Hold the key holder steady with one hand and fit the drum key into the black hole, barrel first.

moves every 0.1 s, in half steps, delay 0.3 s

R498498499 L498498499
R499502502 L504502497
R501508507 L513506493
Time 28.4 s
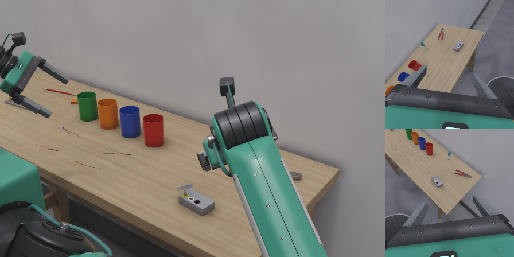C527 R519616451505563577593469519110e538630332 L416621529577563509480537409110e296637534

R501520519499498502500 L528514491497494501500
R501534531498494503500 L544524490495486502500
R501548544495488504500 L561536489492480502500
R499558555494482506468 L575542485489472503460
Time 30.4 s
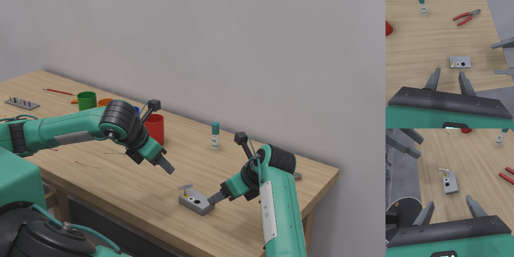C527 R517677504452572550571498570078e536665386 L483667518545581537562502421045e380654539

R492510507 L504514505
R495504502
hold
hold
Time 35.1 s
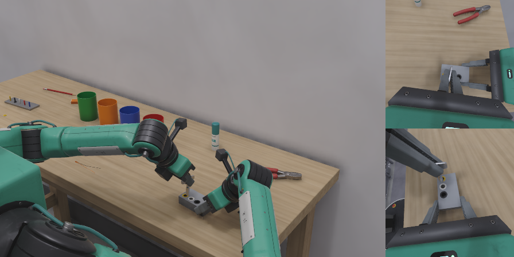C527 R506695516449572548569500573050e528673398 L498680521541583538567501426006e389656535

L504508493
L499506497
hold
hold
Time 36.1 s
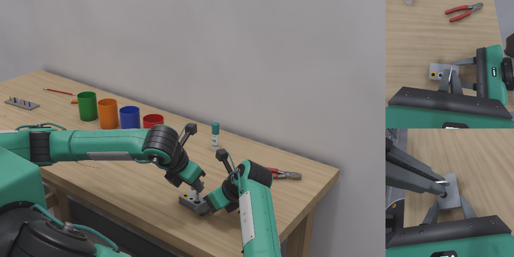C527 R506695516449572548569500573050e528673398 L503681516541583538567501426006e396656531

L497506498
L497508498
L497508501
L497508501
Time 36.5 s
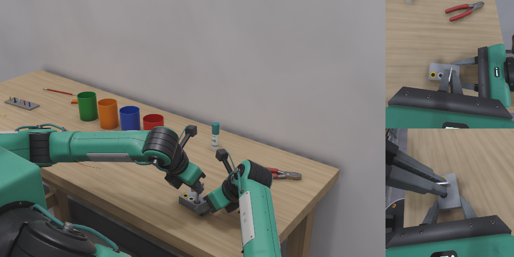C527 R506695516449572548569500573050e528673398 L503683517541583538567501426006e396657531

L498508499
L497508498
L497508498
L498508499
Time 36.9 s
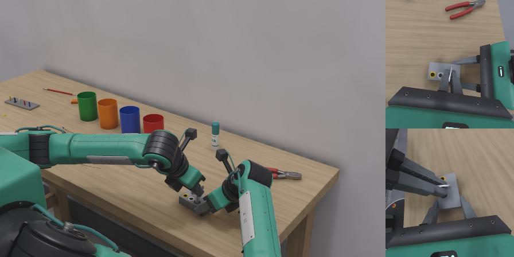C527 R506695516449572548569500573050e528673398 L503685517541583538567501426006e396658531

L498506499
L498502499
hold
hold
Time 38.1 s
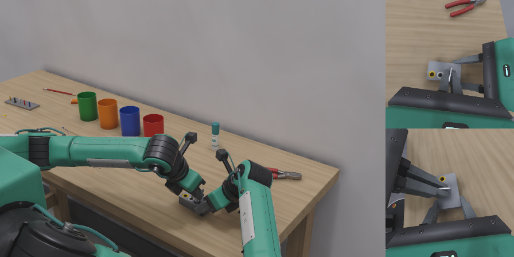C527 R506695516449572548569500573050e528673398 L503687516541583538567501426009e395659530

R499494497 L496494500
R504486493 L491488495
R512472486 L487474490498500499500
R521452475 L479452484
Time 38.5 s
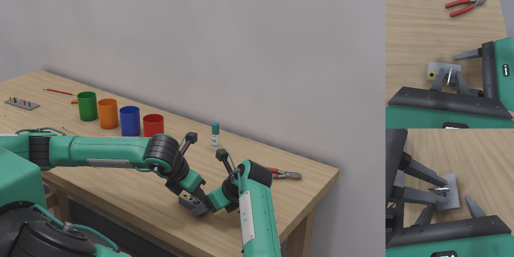C527 R506695516449572548569500573075e528673398 L503687516541583538567501426028e396659530

R529434468 L473432478
R536416465 L468414471e505458516
R533412466 L466410470e505434524
R528418470 L471418474e504422525
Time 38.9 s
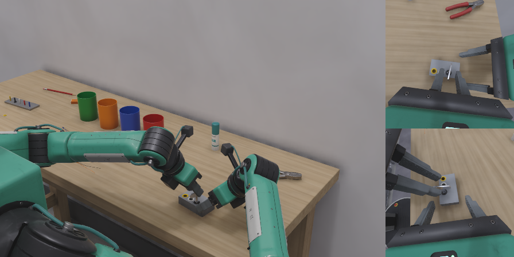C527 R510687512449572548569500573075e530671396 L500680514541583538567500426028e395657531

R521434475 L475436479e502430522
R516452484 L483454486e503456511
R507476492 L489474491
R502488497 L495488497
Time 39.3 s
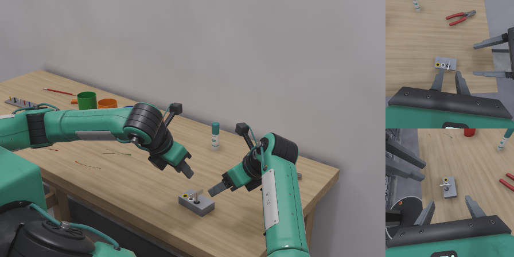C527 R518669505449572548569500573075e536663392 L494662508542583538567500426028e396644536

hold
hold
hold
hold
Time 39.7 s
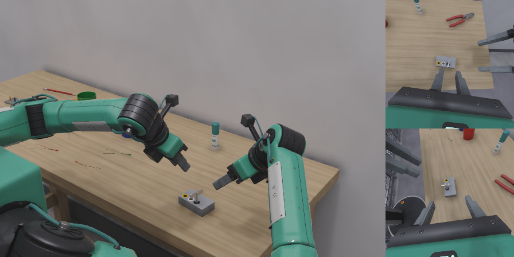C527 R520665503449572548569500573075e537660391 L492657506541583538567500426028e396638537

hold
hold
hold
hold
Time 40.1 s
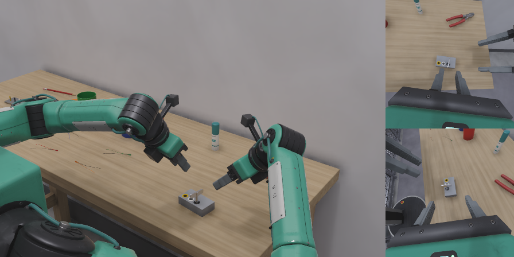C527 R520665503449572548569500573075e537660391 L492657506541583538567500426028e396638537

hold
hold
hold
hold
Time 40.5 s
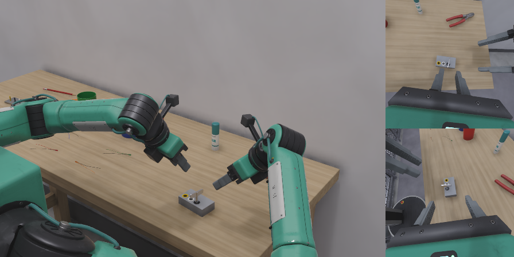C527 R520665503449572548569500573075e537660391 L492657506541583538567500426028e396638537

done
